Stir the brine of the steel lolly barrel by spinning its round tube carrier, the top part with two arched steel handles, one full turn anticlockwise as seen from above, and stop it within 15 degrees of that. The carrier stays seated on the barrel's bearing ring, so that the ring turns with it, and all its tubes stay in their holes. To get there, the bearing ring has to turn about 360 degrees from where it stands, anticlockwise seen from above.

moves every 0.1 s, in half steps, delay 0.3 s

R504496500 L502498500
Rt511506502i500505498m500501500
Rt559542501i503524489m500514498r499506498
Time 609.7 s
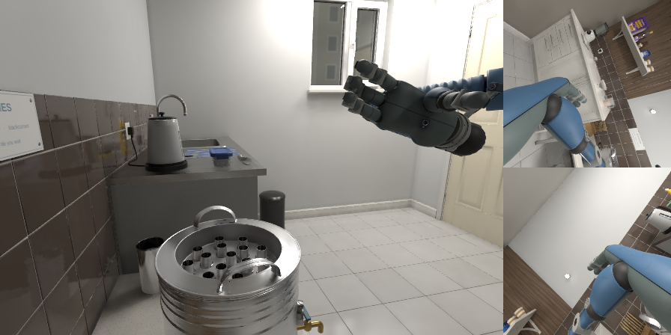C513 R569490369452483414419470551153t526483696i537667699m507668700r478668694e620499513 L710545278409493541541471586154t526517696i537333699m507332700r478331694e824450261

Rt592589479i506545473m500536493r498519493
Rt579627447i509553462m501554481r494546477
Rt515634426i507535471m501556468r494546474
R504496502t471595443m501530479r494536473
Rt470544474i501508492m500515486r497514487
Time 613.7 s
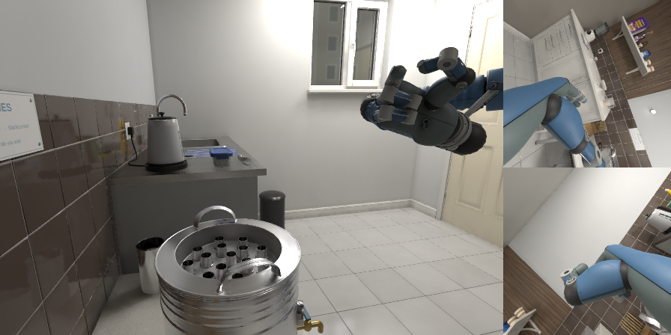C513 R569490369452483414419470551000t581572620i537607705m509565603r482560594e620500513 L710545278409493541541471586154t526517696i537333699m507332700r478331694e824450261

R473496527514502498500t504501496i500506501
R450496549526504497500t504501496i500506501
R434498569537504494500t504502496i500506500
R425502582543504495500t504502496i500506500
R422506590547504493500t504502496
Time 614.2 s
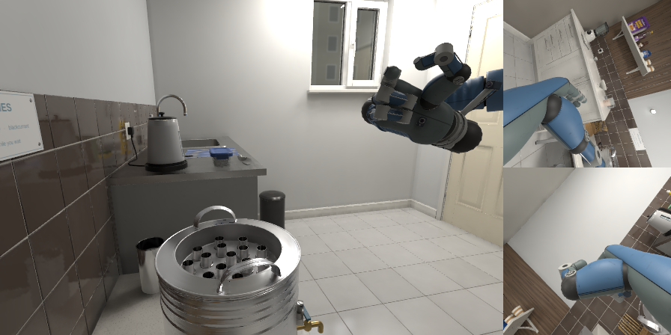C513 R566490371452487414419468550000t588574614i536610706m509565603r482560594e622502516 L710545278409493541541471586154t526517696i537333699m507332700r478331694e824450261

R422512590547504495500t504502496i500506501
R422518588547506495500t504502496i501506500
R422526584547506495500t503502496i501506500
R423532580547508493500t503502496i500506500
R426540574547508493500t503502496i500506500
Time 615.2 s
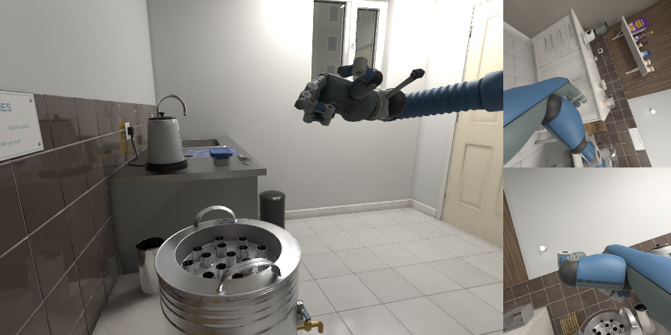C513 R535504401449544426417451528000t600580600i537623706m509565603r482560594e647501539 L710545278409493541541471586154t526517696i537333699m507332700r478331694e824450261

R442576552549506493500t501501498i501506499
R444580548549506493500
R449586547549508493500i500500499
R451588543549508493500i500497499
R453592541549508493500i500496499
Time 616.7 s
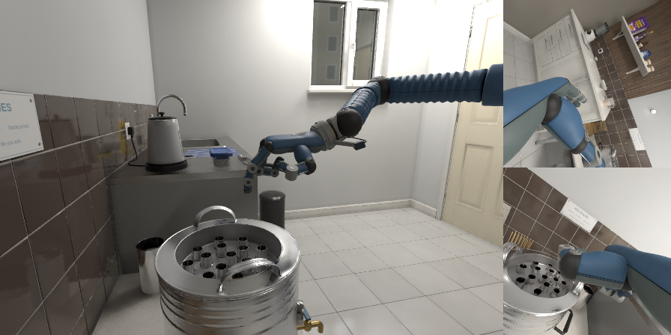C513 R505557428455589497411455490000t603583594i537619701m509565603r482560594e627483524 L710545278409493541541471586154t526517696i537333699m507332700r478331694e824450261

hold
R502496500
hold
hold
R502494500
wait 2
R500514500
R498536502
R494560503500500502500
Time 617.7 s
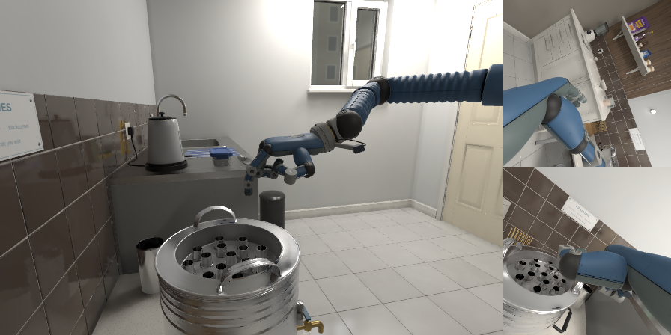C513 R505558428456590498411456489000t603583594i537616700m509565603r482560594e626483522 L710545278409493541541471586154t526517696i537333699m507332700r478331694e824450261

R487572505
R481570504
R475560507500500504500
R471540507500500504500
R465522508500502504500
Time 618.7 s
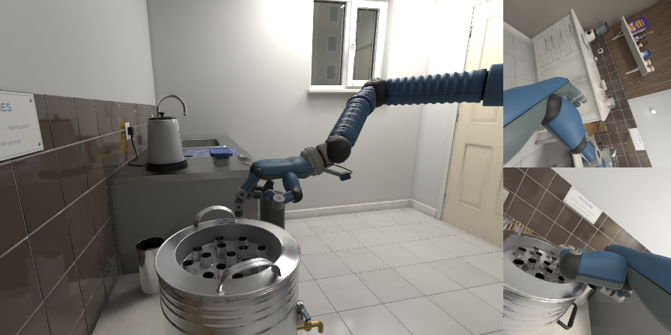C513 R497575430454589498412454490000t603583594i537615700m509565603r482560594e620485515 L710545278409493541541471586154t526517696i537333699m507332700r478331694e824450261

R394496476499498510500i499504500
R390496458499496510500
R392496440499494510500i500502500
R400494423499494508500i501499500
R409490408499492508500i501498500e446534369
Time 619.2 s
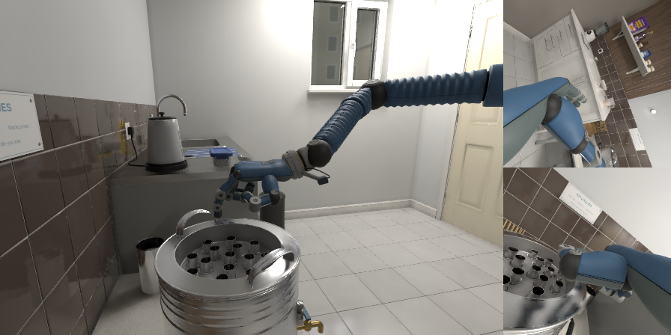C513 R480575429451587498413451490000t603583594i536616700m509565603r482560594e614487506 L710545278409493541541471586154t526517696i537333699m507332700r478331694e824450261

R425488395499492506500i501497500
R440490387499490506500i501497500
R457492379500488504500i500499500
R471490374502488502500
R490490370502488500500i499502501
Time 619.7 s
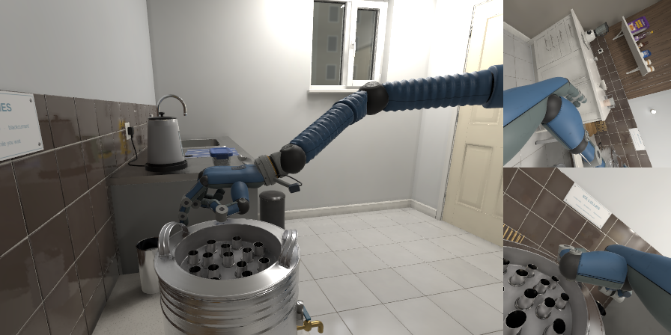C513 R459576414449586495415449486000t603583594i537616700m509565603r482560594e604491484 L710545278409493541541471586154t526517696i537333699m507332700r478331694e824450261

R508486368502488500500i499503501
R528488370500486498500i499503501
R544486376500486496500i500502500e493504435
R559490386501486494500i501501499
R574488393501486492500i502500499
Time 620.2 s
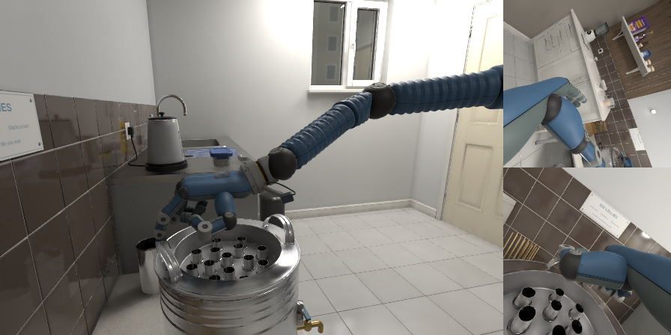C513 R453576390451587491416450478000t603583594i536616700m509565603r482560594e599493464 L710545278409493541541471586154t526517696i537333699m507332700r478331694e824450261

R589490405503486492500i501497499
R602490416503486490500i501496499
R614494434503488490500i500495499
R622494449503488488500i499496500e503488528
R628496468503490488500i498498501
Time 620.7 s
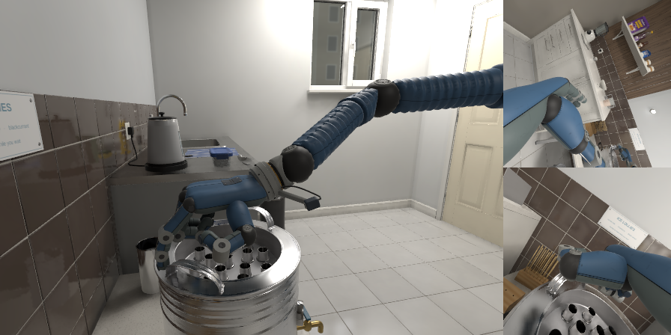C513 R465574367455588488417453470000t603583594i538617700m509565603r482560594e598491458 L710545278409493541541471586154t526517696i537333699m507332700r478331694e824450261

R632496484505490487500i498499501
R635496503505492487500i499503501
R635496519505494487500i501505501
R633498537505496487500i503507500
R627498552503498486500i502502500
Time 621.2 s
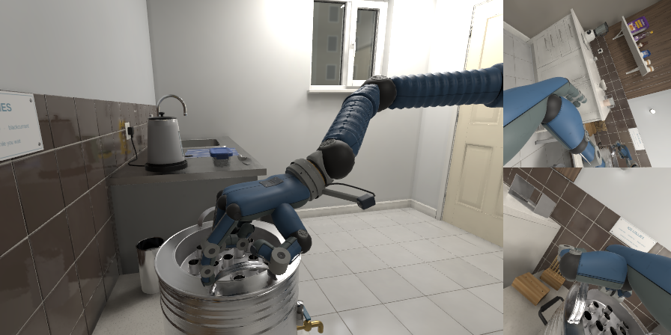C513 R488573357460591487417458464000t603583594i536613700m509565603r482560594e599488467 L710545278409493541542471586154t526517696i537333699m507332700r478331694e824450261

R617498569503500488500i501498499
R608500584503504488500i500494498
R596500597503506490500i499491498
R585502608503510490500i498491499
R568502616503512492500i498493500
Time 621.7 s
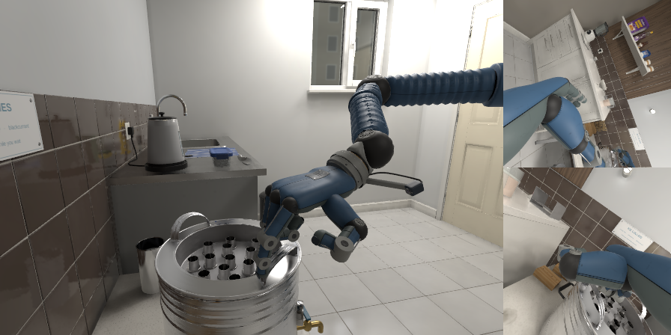C513 R513572364464593488416463462000t603583594i538620700m509565603r482560594e603486484 L710545278409493541541471586154t526517696i537333699m507332700r478331694e824450261

R553502622503514494500i498498501
R534502628502516496500i499504502
R518502631502518498500i501506501
R498502627502518500500i502507500e543500563
R481504623502520502500i503506499
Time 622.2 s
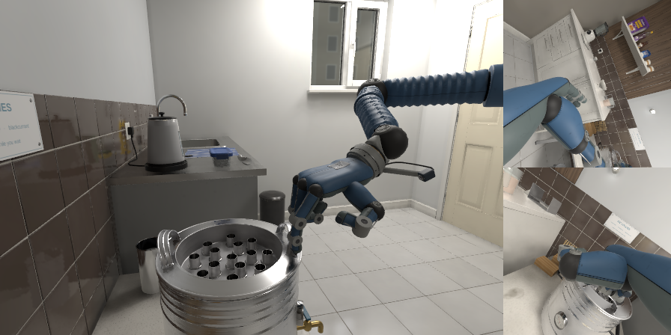C513 R529573384466594490412465467000t603583594i536609699m509565603r482560594e613487504 L710545278409493541541471586154t526517696i537333699m507332700r478331694e824450261

R466502613502518504500
R455502604499518506500i501501499
R446500589499516508500i499498500
R441500576499514508500i498496500
R439500564501512508500i497494501
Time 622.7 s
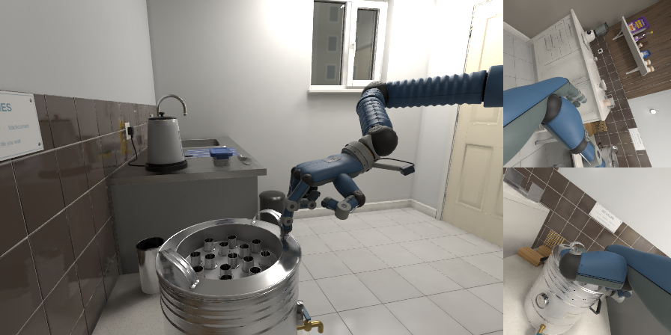C513 R528573408464593494410464477000t603583594i538618699m509565603r482560594e623488518 L710545278409493541541471586154t526517696i537333699m507332700r478331694e824450261

R438498554501510508500i499498501
R439498544501508508500i500501500
R442498536499506508500i501503500
R445496526499506508500
R447496520499504508500
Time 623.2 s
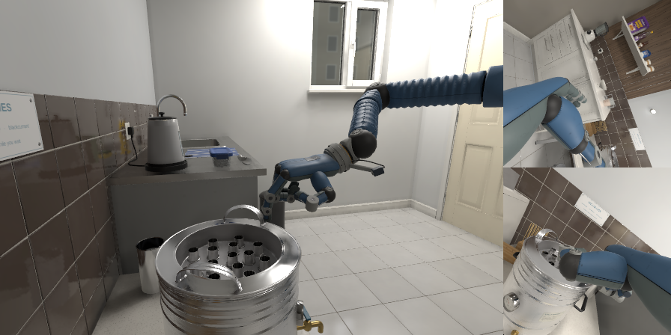C513 R516574423459591497410459486000t603583594i536613700m509565603r482560594e626488522 L710545278409493541541471586154t526517696i537333699m507332700r478331694e824450261

R454496515
R459496512499502506500
R465494508499502506500
R471494505
R477494504
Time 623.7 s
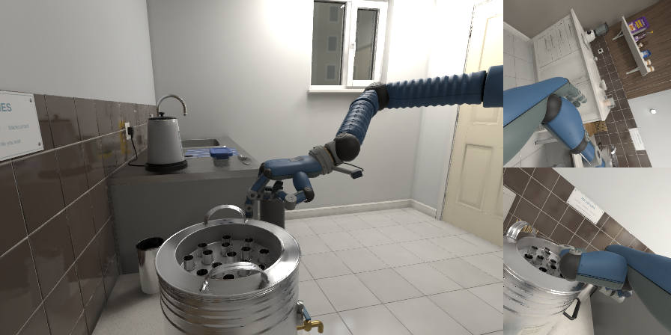C513 R503575429456590498411456489000t603583594i537616700m509565603r482560594e623489519 L710545278409493541541471586154t526517696i537333699m507332700r478331694e824450261

R484496502
Ri500499500
hold
hold
R502494500500500502500
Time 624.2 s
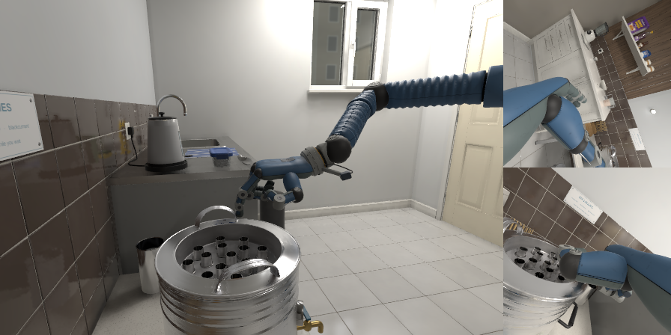C513 R498575430454589498412454490000t603583594i537616700m509565603r482560594e622489517 L710545278409493541541471586154t526517696i537333699m507332700r478331694e824450261

hold
hold
R508482499
R514466500
R518448500
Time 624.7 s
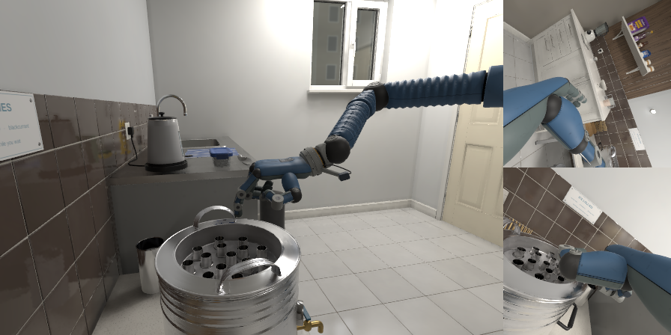C513 R497575430454589498412454490000t603583594i537615700m509565603r482560594e621489517 L710545278409493541541471586154t526517696i537333699m507332700r478331694e824450261

R518434500
R522418500
R528404501
R542396503
R556396504
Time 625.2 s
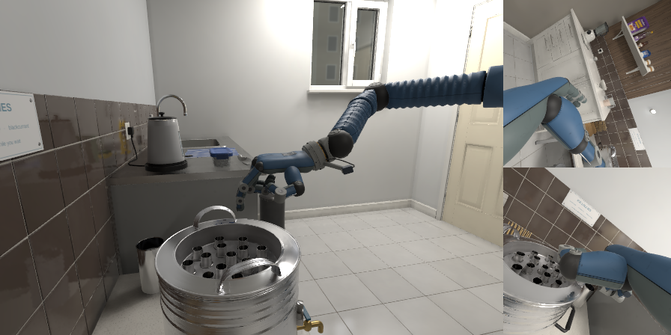C513 R499569430453588498412453490000t603583594i537615700m509565603r482560594e624489519 L710545278409493541541471586154t526517696i537333699m507332700r478331694e824450261

R572406506
R582420507
R582440507
R572458508
R550476505
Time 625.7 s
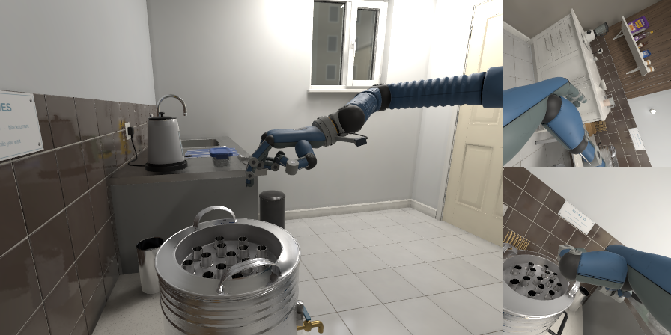C513 R507550430453588498412453490000t603583594i537615700m509565603r482560594e630489527 L710545278409493541541471586154t526517696i537333699m507332700r478331694e824450261

hold
R512494501
hold
hold
hold
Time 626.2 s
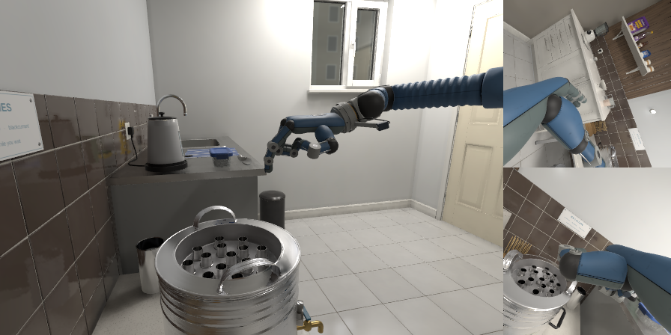C513 R519542431453588498413453490000t603583594i537615700m509565603r482560594e637490532 L710545278409493541541471586154t526517696i537333699m507332700r478331694e824450261

hold
hold
Rt502500504i500503501m500499501
Rt511492532i500516503m500496518r500497508
Rt505465572i500530503m499517563r499495538
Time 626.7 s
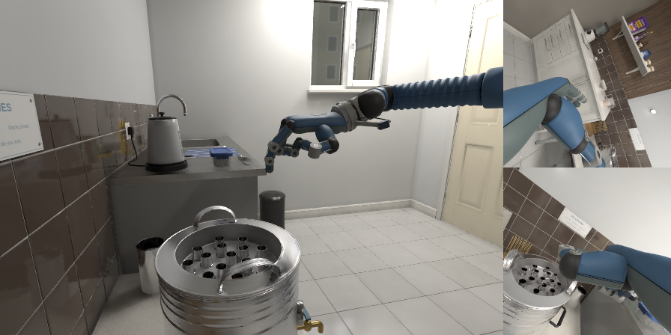C513 R519542431453588498412453490000t603583594i537615700m509565603r482560594e637490532 L710545278409493541541471586154t526517696i537333699m507332700r478331694e824450261

Rt465428591i500542498m498568588r497542589
Rt422414568m497601570r496599588
Rt429439529i500518496m499582529r498599552
Rt454470502i500508498r499559509
Rt481489497m500513499r500524497
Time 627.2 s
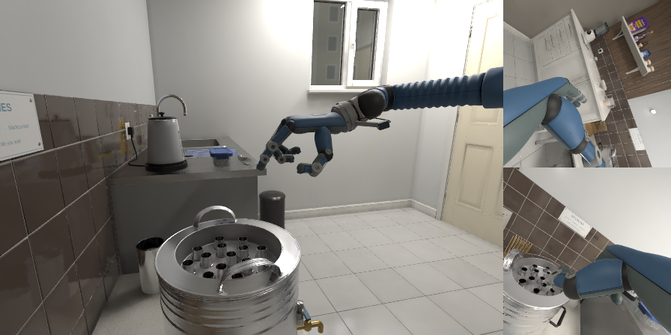C513 R519542431453588498412453490042t608547668i537648703m508582670r481558643e637490532 L710545278409493541541471586154t526517696i537333699m507332700r478331694e824450261

Rt490495499r499514498
hold
Rm500501500
Rt499500500r500501500
hold
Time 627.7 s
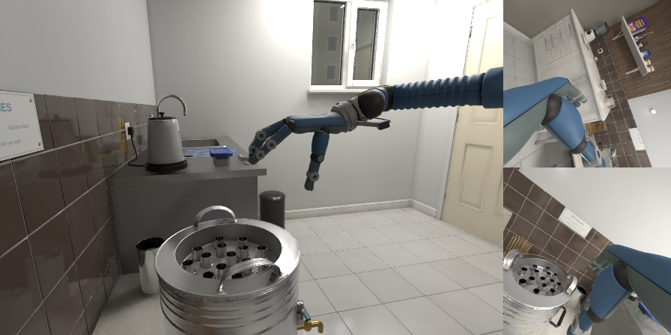C513 R519542431453588498412453490153t528483696i537667698m507667699r478665694e637490532 L710545278409493541541471586154t526517696i537333699m507332700r478331694e824450261

hold
hold
hold
hold
hold
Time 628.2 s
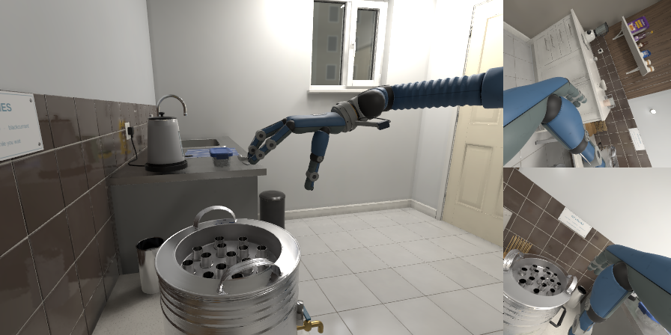C513 R519542431453588498412453490153t527482696i537667698m507667700r478669694e637490532 L710545278409493541541471586154t526517696i537333699m507332700r478331694e824450261

hold
hold
hold
hold
hold
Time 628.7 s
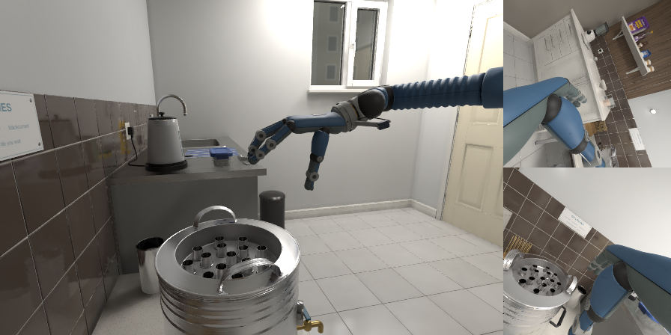C513 R519542431453588498412453490153t527482696i537667698m507667700r478669694e637490532 L710545278409493541541471586154t526517696i537333699m507332700r478331694e824450261

hold
hold
hold
hold
hold
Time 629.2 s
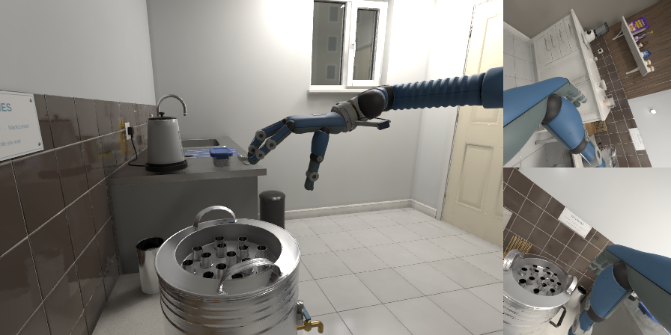C513 R519542431453588498412453490153t527482696i537667698m507667700r478669694e637490532 L710545278409493541541471586154t526517696i537333699m507332700r478331694e824450261

hold
hold
hold
hold
hold
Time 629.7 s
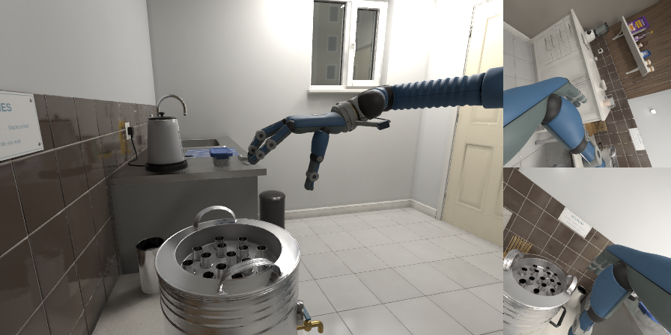C513 R519542431453588498412453490153t527482696i537667698m507667700r478669694e637490532 L710545278409493541541471586154t526517696i537333699m507332700r478331694e824450261

hold
hold
hold
hold
hold
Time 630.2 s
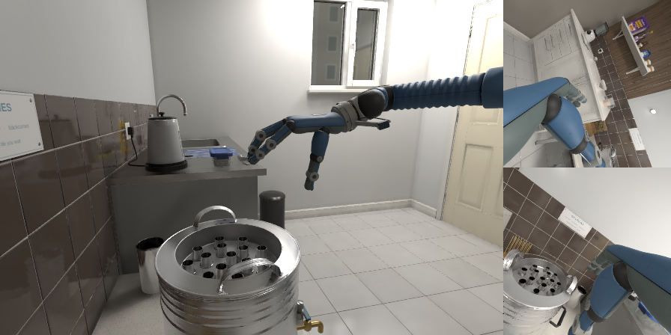C513 R519542431453588498412453490153t527482696i537667698m507667700r478669694e637490532 L710545278409493541541471586154t526517696i537333699m507332700r478331694e824450261

hold
hold
hold
hold
hold
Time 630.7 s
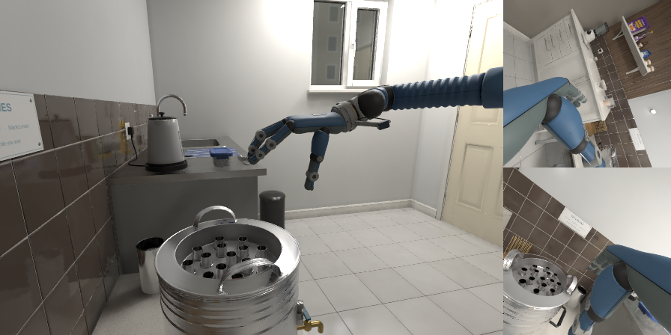C513 R519542431453588498412453490153t527482696i537667698m507667700r478669694e637490532 L710545278409493541541471586154t526517696i537333699m507332700r478331694e824450261

hold
hold
hold
hold
hold
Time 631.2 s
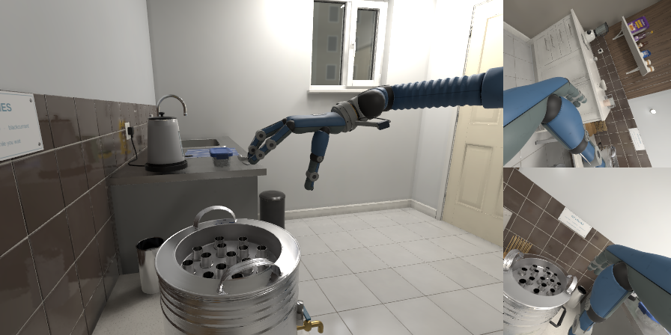C513 R519542431453588498412453490153t527482696i537667698m507667700r478669694e637490532 L710545278409493541541471586154t526517696i537333699m507332700r478331694e824450261

hold
hold
hold
hold
hold
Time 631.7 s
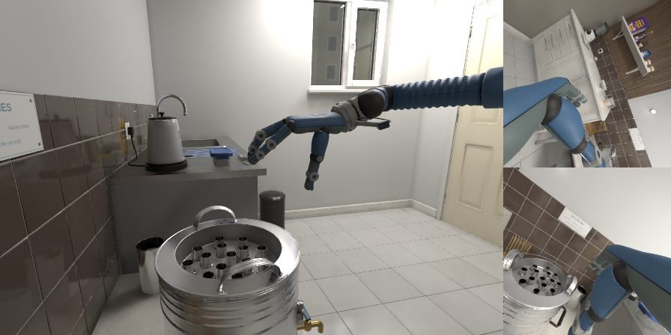C513 R519542431453588498412453490153t527482696i537667698m507667700r478669694e637490532 L710545278409493541541471586154t526517696i537333699m507332700r478331694e824450261

done
